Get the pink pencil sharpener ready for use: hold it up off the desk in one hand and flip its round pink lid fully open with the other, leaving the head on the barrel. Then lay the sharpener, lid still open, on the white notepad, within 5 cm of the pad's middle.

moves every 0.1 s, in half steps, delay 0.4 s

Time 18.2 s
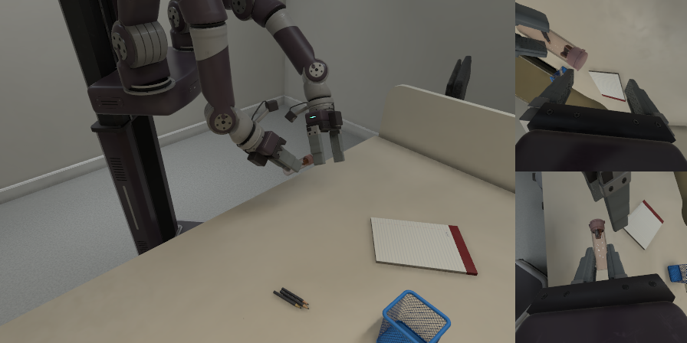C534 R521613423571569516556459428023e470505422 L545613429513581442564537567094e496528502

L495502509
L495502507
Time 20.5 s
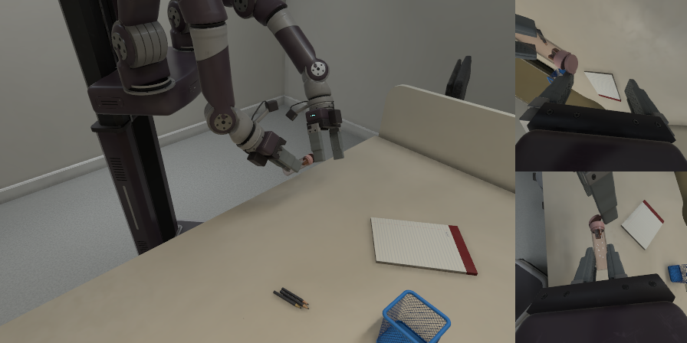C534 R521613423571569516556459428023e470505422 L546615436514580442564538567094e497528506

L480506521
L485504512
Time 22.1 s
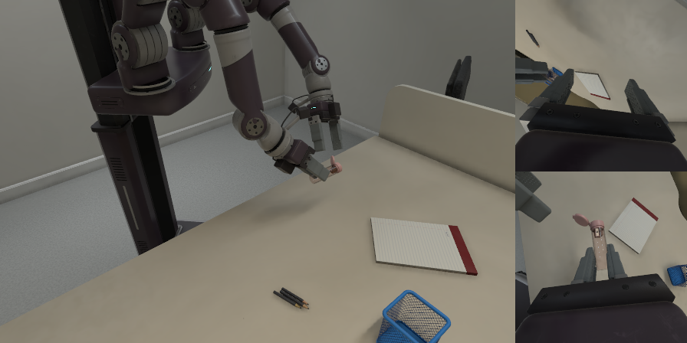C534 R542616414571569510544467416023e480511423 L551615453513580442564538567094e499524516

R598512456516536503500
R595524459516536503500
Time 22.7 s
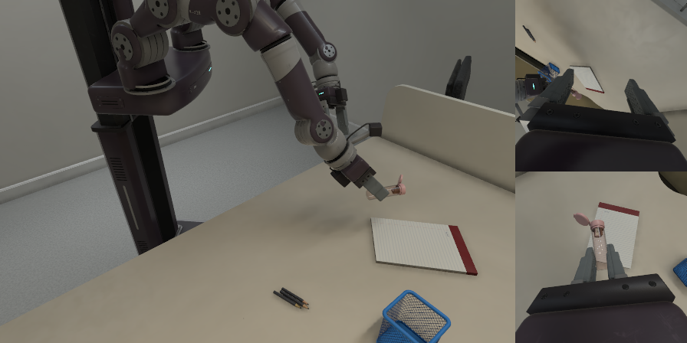C534 R574621400569573497510486401023e495525423 L555611462514581442564537567094e501521521

R528558486504516499500
R516554491503508499500
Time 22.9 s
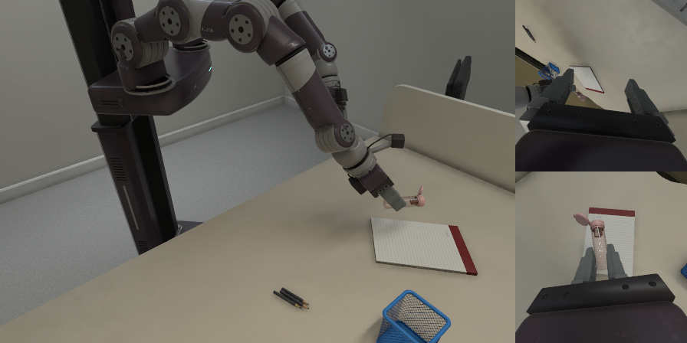C534 R581626396567574492499491400023e499533423 L555611462514581442564537567094e501521521

R508542496
R503528499
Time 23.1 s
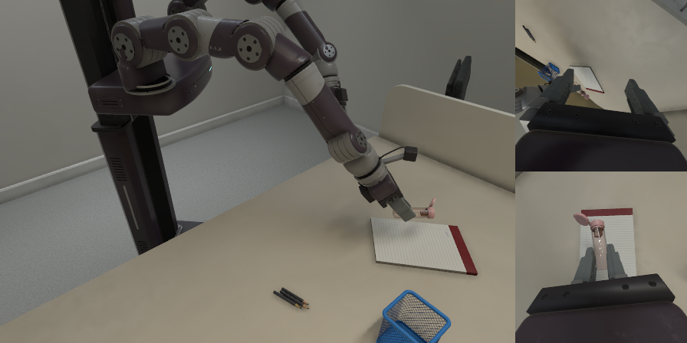C534 R586633395565575490490495401023e501542424 L555611462514581442564537567094e501520521

R500512500
hold
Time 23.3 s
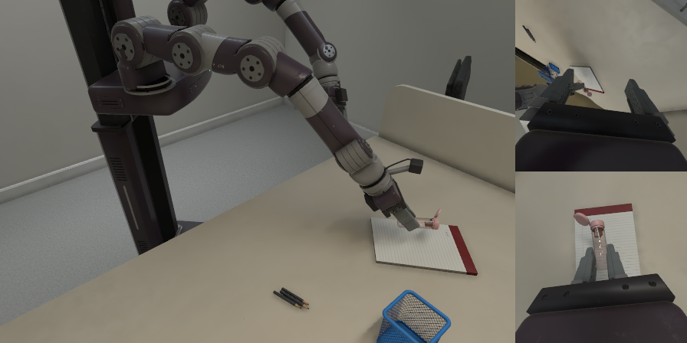C534 R588639393565575488487496401023e501552424 L555611462514581442564537567094e501520521

hold
hold
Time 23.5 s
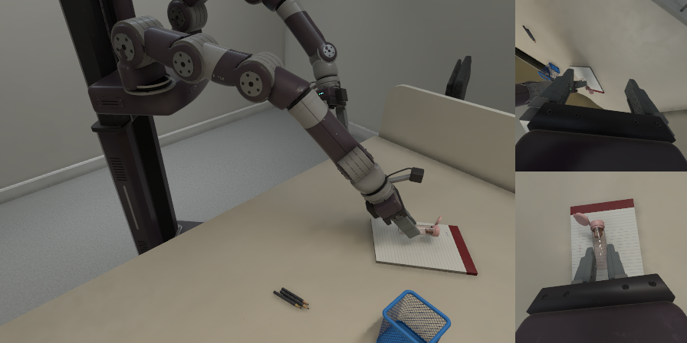C534 R589642393565575488487496401023e500557425 L555611462514581442564537567094e501521521

hold
hold
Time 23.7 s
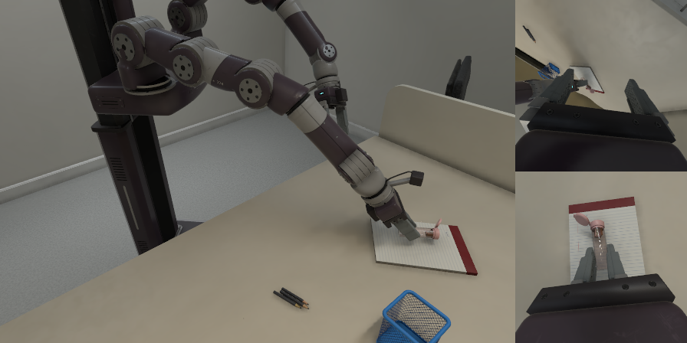C534 R589643393565575488487496401023e500559425 L555611462514581442564537567094e501521521

R495500502
R497502503
R497502503
R497502503
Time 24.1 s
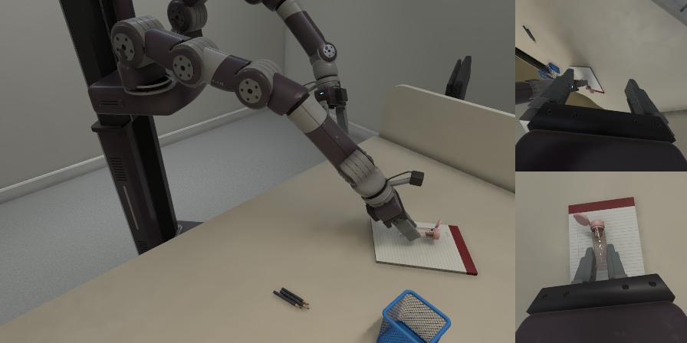C534 R589643393565575488487496401023e500559425 L555611462513581442564537567094e501521521

R495502502
R495502502
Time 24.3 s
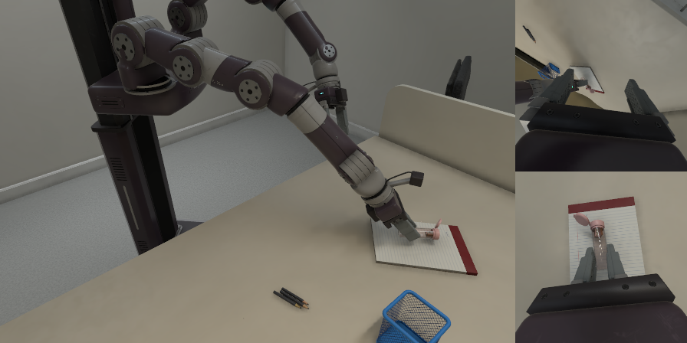C534 R589643393565575488487496401023e500560425 L555611462513581442564537567094e501521521

R495504502
R497504503
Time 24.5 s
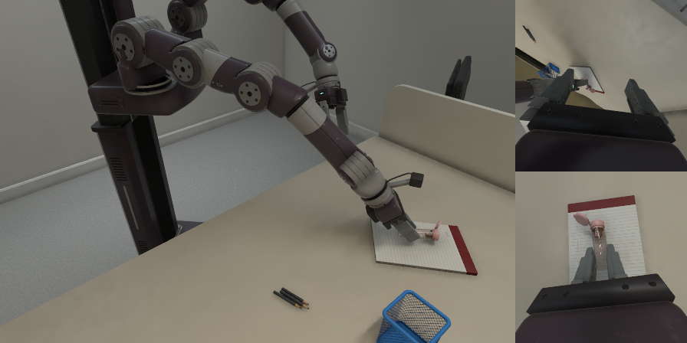C534 R589644393565575488487496401023e500561425 L555611462513581442564537567094e501521521

R497502503
R497502503e494520506
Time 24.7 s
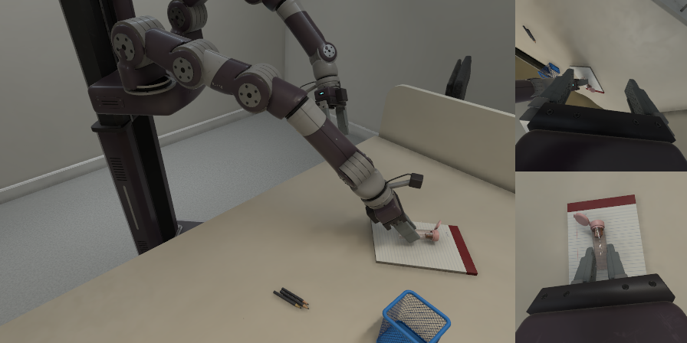C534 R589644393565575488487496401023e499562425 L555611462513581442564537567094e501521521

R495504502
R495496502
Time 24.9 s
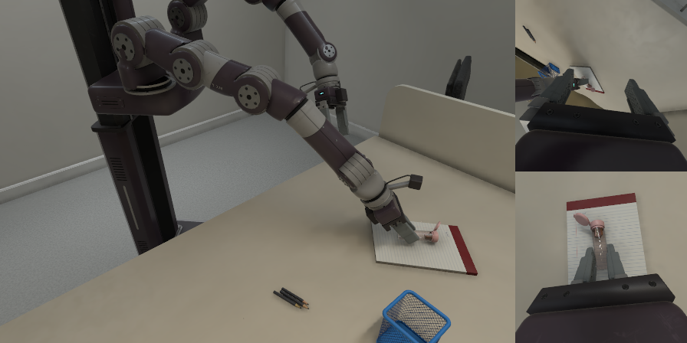C534 R589645393565575488487496401023e499563425 L555611462513581442564537567094e501521521

hold
hold
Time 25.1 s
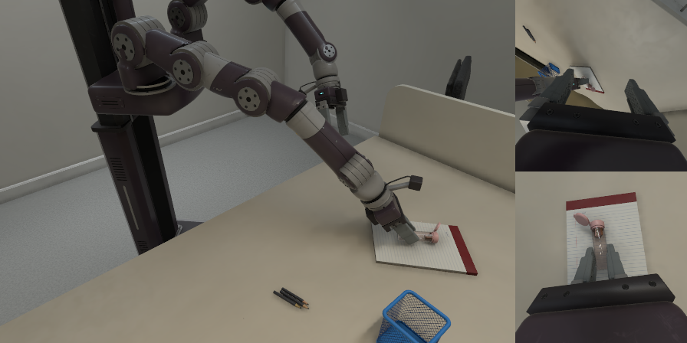C534 R589646393565575488487496401023e499564425 L555611462513581442564537567094e501520521

R497496503
hold
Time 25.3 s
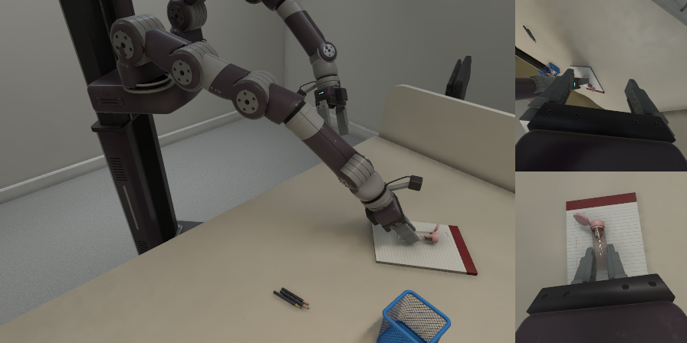C534 R589646393565575488487496401023e498565425 L555611462513581442564537567094e501520521

hold
R497496503500500500517
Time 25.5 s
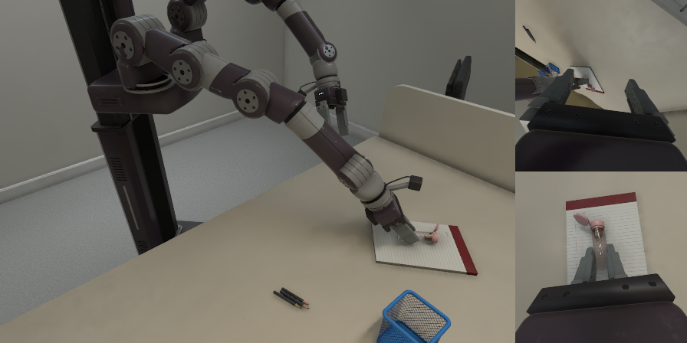C534 R589646393565575488487496401023e498564425 L555611462513581442564537567094e501520521

hold
hold
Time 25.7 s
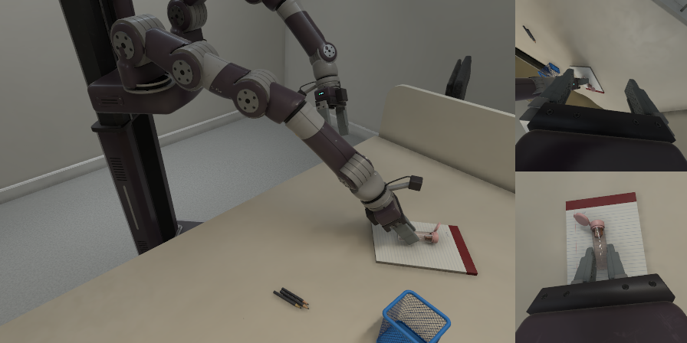C534 R589646393565575488487496401023e498565425 L555611462513581442564537567094e501520521

hold
R494494504
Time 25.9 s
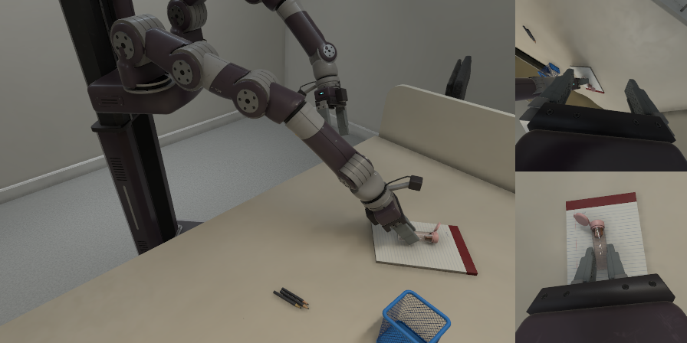C534 R589646393565575488487496401035e498565425 L555611462513581442564537567094e501520521

R485480506
R472462507
